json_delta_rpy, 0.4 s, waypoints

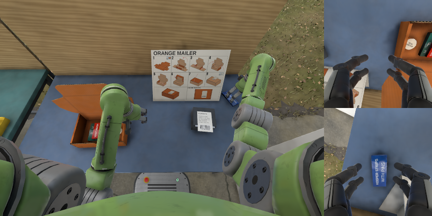R 572 -449 831, 0 0 -100, -42 91 0, 73, tips 19 -44 146, 18 45 146, -18 44 146, -18 -44 146. L 379 123 925, 21 -7 -97, -4 100 -8, 45, tips 19 31 146, 18 -30 147, -18 -31 147, -18 30 147. Base. Head 0 60. Camera 100 -1 1514, 50 0 -87, 0 -100 0

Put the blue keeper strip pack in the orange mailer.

{"right": {"position": {"x": -0.2, "y": -0.5, "z": -12.9}, "grip": 0.50, "thumb": {"thumb_x": 0.0, "thumb_y": 5.0, "thumb_z": 0.0}, "index": {"index_x": 0.0, "index_y": -5.0, "index_z": 0.0}, "middle": {"middle_x": 0.0, "middle_y": -5.0, "middle_z": 0.0}, "ring": {"ring_x": 0.0, "ring_y": 5.0, "ring_z": 0.0}}, "left": {"position": {"x": 0.0, "y": -0.1, "z": -0.1}, "index": {"index_x": 0.0, "index_y": 0.1, "index_z": 0.1}, "middle": {"middle_x": 0.0, "middle_y": 0.6, "middle_z": 0.1}, "ring": {"ring_x": 0.0, "ring_y": 0.2, "ring_z": 0.2}}, "head": {"pan": 0.1, "tilt": 0.0}}
